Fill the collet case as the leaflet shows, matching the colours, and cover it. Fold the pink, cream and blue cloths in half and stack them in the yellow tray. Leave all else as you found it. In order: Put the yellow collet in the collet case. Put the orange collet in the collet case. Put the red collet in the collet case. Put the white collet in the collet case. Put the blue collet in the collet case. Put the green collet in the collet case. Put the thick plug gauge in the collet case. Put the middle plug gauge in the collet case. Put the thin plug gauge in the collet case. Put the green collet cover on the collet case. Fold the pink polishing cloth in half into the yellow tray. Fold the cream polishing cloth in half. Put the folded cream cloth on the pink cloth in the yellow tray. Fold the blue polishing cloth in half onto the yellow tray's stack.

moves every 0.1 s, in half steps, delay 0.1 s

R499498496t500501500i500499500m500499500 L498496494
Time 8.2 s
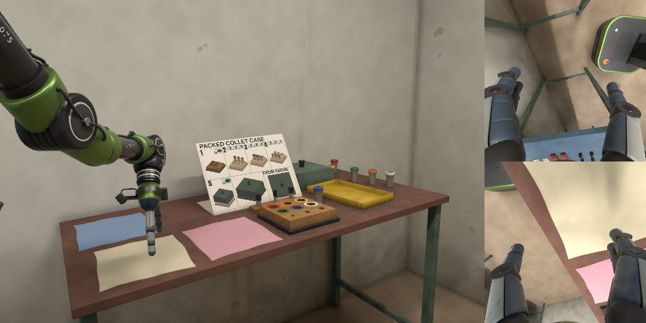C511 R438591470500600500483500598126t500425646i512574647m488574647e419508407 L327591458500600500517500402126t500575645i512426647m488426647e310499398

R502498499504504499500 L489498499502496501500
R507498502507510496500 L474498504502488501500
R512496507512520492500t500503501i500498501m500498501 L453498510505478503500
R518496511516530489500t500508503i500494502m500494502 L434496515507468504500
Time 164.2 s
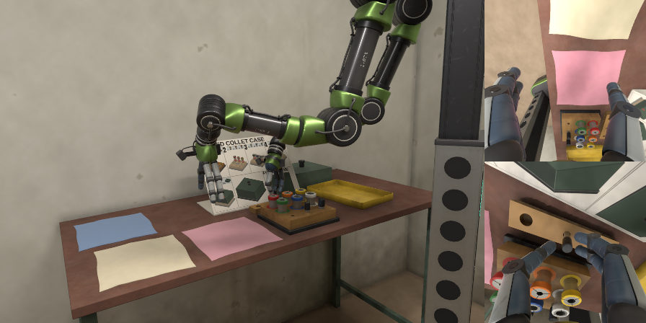C511 R529599592500600500554500584028t500477646i512522647m488522646e622523593 L474568495500600500460500592126t500575645i512426647m488426647e565525492

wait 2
R504500501t500502499i500498499m500499500
Rt500505498i500495498m500497499
Rt500505500i500494500m500495500
Ri500496500
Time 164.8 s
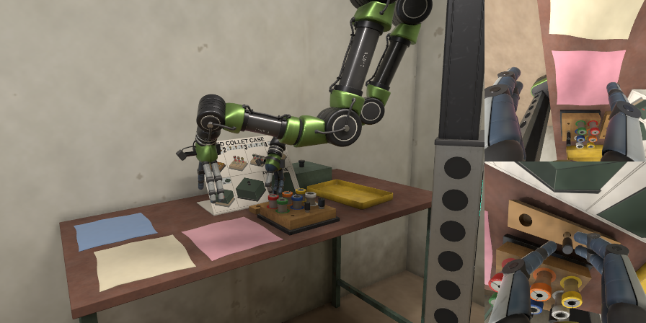C511 R529599592500600500554500584025t500479645i512520646m488522646e622523593 L474568495500600500460500592126t500575645i512426647m488426647e565525492

Rt500502501m500496501
Rt500502500i500499500m500499500
Rt500507498i500494499m500495499
Rt500502500i500499500m500498500
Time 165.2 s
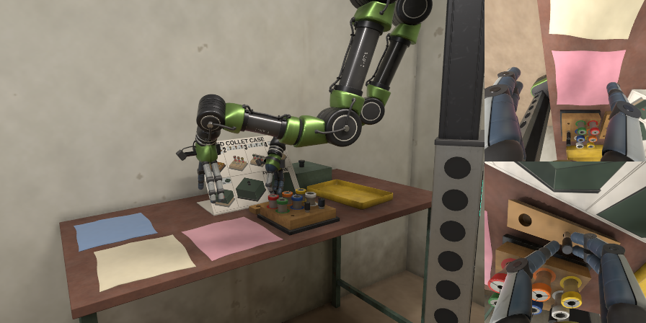C511 R529599592500600500554500584017t500483645i512516646m488517647e622523593 L474568495500600500460500592126t500575645i512426647m488426647e565525492

Rt500505498i500496499m500495499
Rt500499500i500500501m500499500
Rt500504499i500496499m500496499
Rt500499501i500501500m500499500
Rt500504499i500497499m500496499
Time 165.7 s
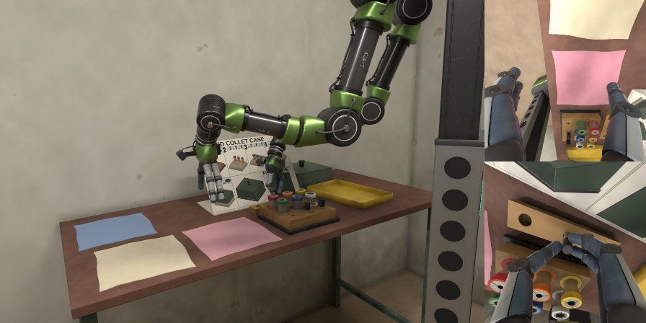C511 R529599592500600500554500584009t500487644i512513646m488513646e622523593 L474568495500600500460500592126t500575645i512426647m488426647e565525492

Rt500508497i500494498m500493498
Rt500510495i500492497m500492497
Rt500510496i500492497m500491497
hold
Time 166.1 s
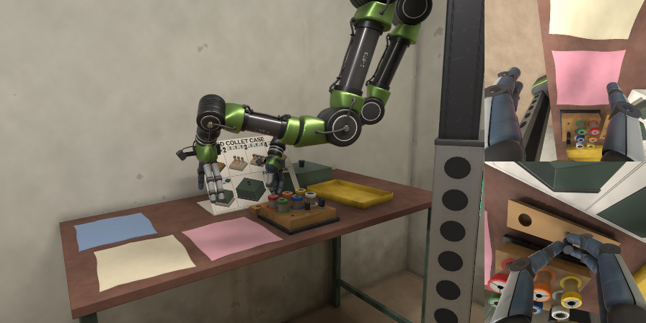C511 R529599592500600500554500584005t500489643i512511645m488512646e622523593 L474568495500600500460500592126t500575645i512426647m488426647e565525492

Rt500508497
hold
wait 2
R504496499
R504492499
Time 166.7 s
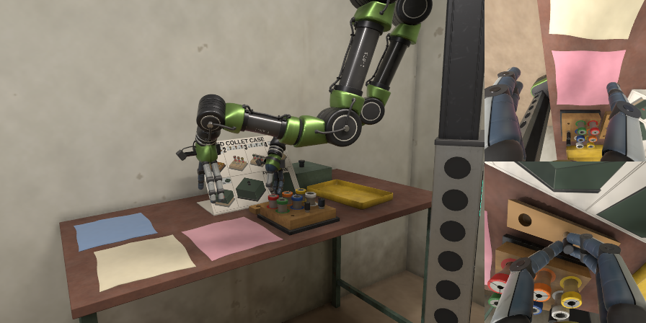C511 R529599592500600500554500584005t500489644i512511645m488511646e622523593 L474568495500600500460500592126t500575645i512426647m488426647e565525492

R504484499
R502476501
R502470501
R502462501
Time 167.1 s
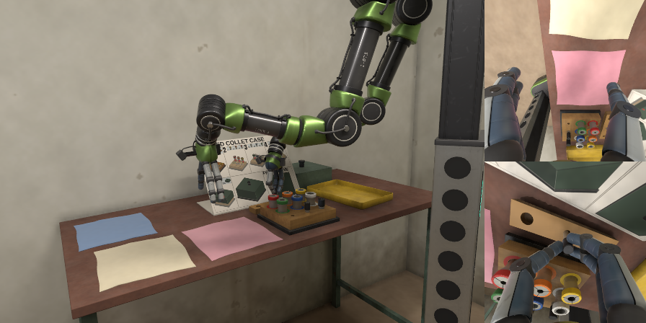C511 R529597591500600500554500584005t500489644i512511645m488511646e623523592 L474568495500600500460500592126t500575645i512426647m488426647e565525492

R502444499
R504424499
R504408493
R506404484
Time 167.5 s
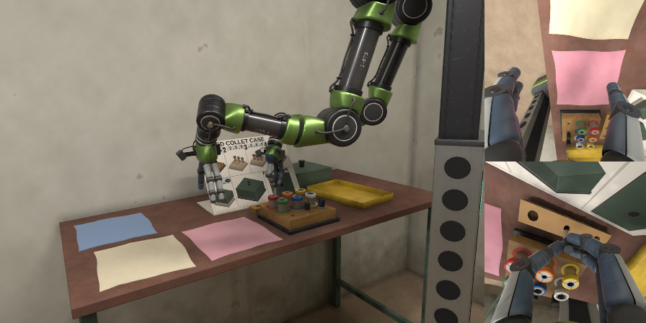C511 R529588591500600500554501584005t500489644i512511645m488511646e624524592 L474568495500600500460500592126t500575645i512426647m488426647e565525492

R510424455502498499500
R516450428502496499500
R520476406500494500500
R521488396500494500500
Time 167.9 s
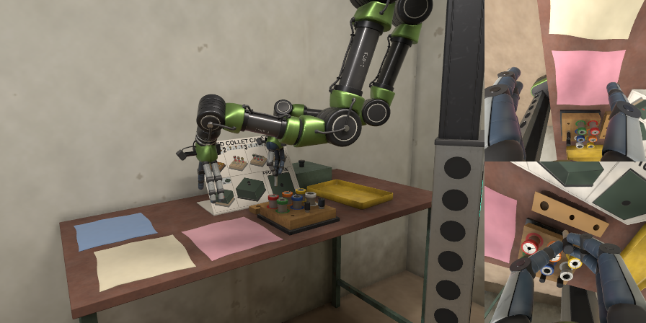C511 R530577584500600500553500585005t500489644i512511645m488511646e626524590 L474568495500600500460500592126t500575645i512426647m488426647e565525492

R521496394500494500500
R520498392500494500500
R522500391498494499500
R522498391498492501500
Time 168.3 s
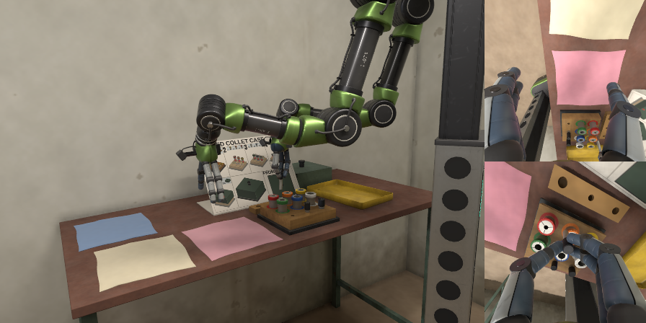C511 R533576567500600501550499586005t500489644i512511645m488511646e629525586 L474568495500600500460500592126t500575645i512426647m488426647e565525492

R522498391498492501500
R522498391
R522498391500494500500
R521504396500494500500
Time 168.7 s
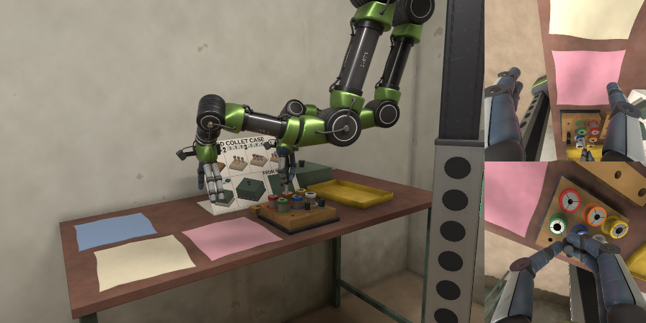C511 R536576549500600501547500588005t500489644i512511645m488511646e630526582 L474568495500600500460500592126t500575645i512426647m488426647e565525492

R516524418
R511546447498496501500
R509556472
R507550488
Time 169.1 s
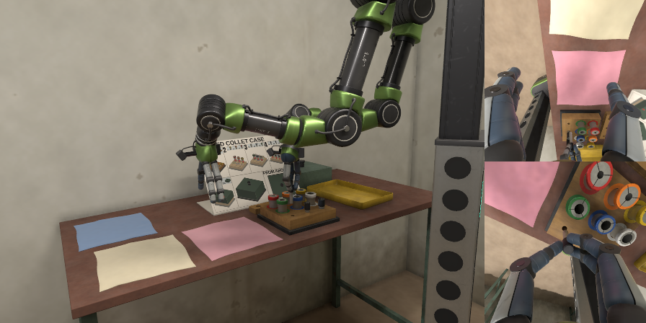C511 R538581536500600501545499589005t500489644i512511645m488511646e629525579 L474568495500600500460500592126t500575645i512426647m488426647e565525492

R505532496
R504516501
hold
hold
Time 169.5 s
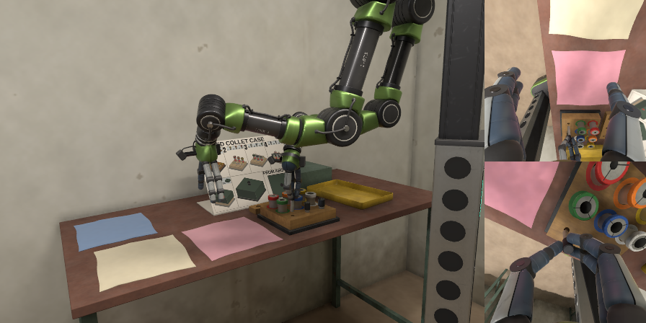C511 R539586535500600500544500590005t500489644i512511645m488511646e629525578 L474568495500600500460500592126t500575645i512426647m488426647e565525492

hold
R500502500503500497500
R500504500507500494500
R499506498508500493500
R499506498508500493500
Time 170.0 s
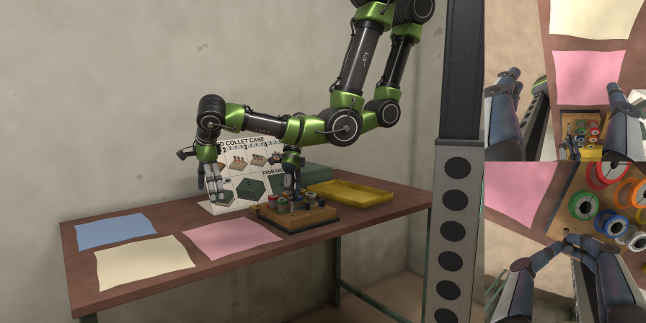C511 R539587535501600501544498590005t500489644i512511645m488511646e628525578 L474568495500600500460500592126t500575645i512426647m488426647e565525492

R501504498507500494500
hold
hold
hold
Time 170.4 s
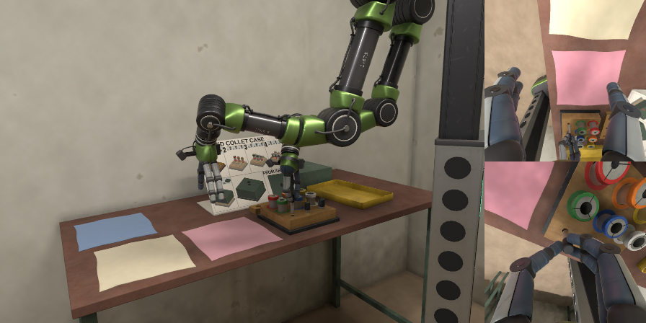C511 R538588535505600505544493589005t500489644i512511645m488511646e625524577 L473568495500600500460500592126t500575645i512426647m488426647e565525492

hold
R502502499
R502508499
R504512499
R504514501
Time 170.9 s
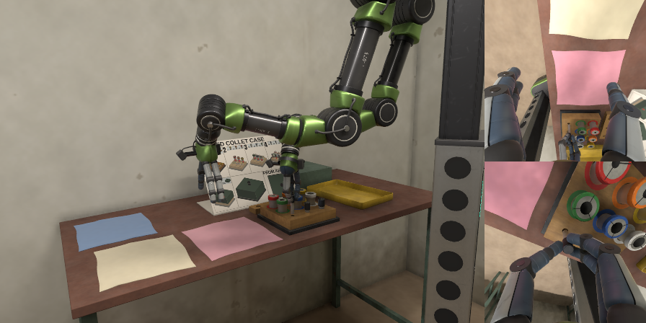C511 R538588535505600506544493589005t500489644i512511645m488511646e625524576 L474568495500600500460500592126t500575645i512426647m488426647e565525492

R504514501
R504514501
R502514501
R502512501
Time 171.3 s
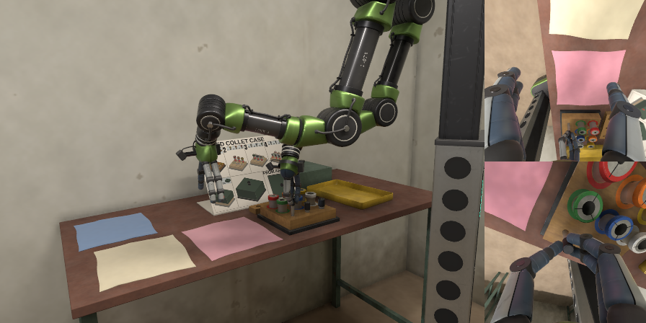C511 R539591535505600506544493589005t500489644i512511645m488511646e625524576 L474568495500600500460500592126t500575645i512426647m488426647e565525492

R502514501
R502514501i500493498m500491496
R502514501
R502512499
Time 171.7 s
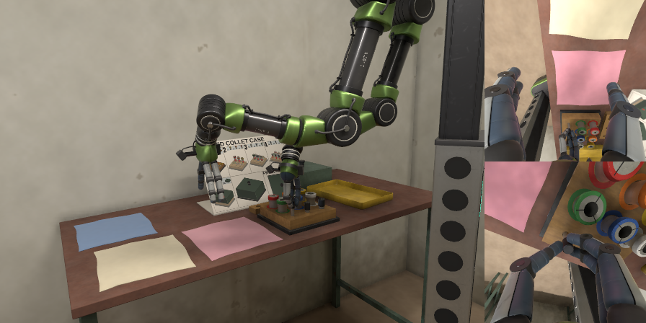C511 R539593535505600506544493589005t500489644i512511645m488511646e624523576 L474568495500600500460500592126t500575645i512426647m488426647e565525492

R502514499
R502514499
R504512501
R504510501
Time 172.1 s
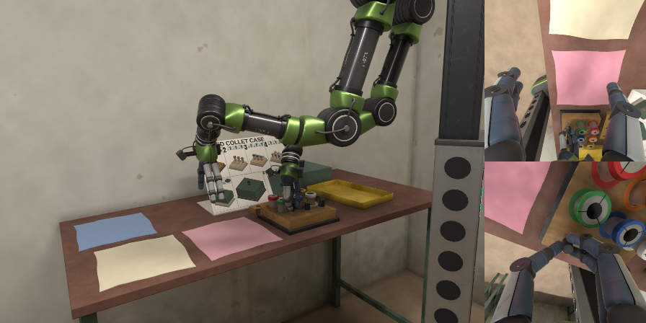C511 R538596535505600506544493589004t500489644i512511646m488511645e624523576 L474568495500600500460500592126t500575645i512426647m488426647e565525492

R504508501
R502506501
R502504499
hold
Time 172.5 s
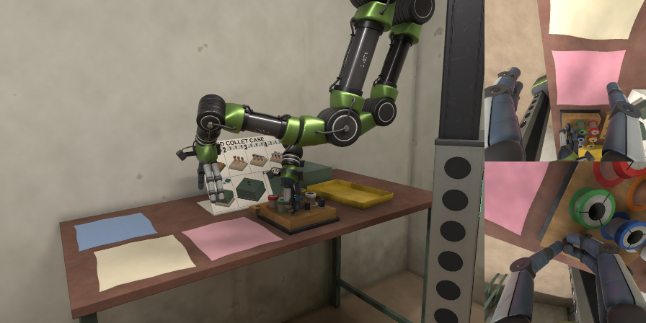C511 R539597535505600506544493589004t500489644i512511646m488511645e624523576 L474568495500600500460500592126t500575645i512426647m488426647e565525492

hold
hold
R504504501t500504499i500496499m500496499
Rt500499500i500499500m500500501
